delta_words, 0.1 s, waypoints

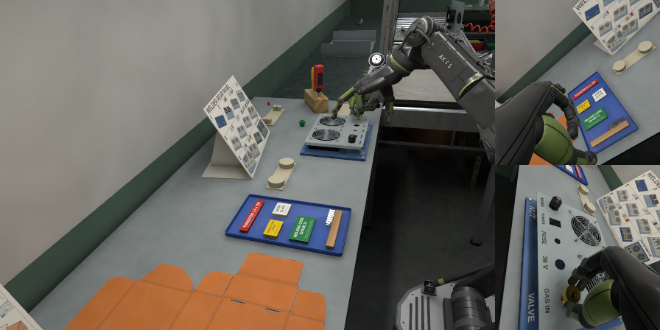R 437 603 1551, -6 100 -5, -78 -8 -62, 21, tips 15 26 124, 24 62 126, 6 62 125, -10 42 58, -21 41 53. L 276 361 889, 1 100 0, 93 -1 -37, 61, tips 14 -6 125, 19 -31 88, 4 -132 119, -9 -33 68, -19 -34 62. Base. Camera 690, -3 47 88, 100 7 0

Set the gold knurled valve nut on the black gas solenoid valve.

R down 11 tipaway 0 close 14t501507498i499496499m500497499r500500500l500500500 L right 0 tipaway 0 open 1t500499500i500500500r500500499l501500500 B500500500
